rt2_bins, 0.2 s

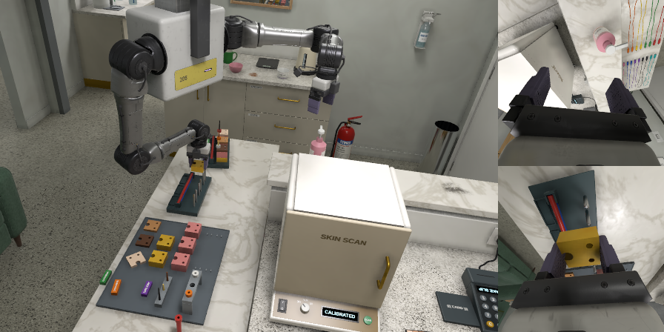R 11 88 147, 0 0 -100, 87 49 0, 54. L 484 209 560, 0 0 -100, 0 100 0, 94. Base. Camera 1034 -961 1134, -48 68 -56, 78 62 7

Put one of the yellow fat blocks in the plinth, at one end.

0 121 144 121 128 128 128 132 128 128 128 128 128 128 0 128 128 128
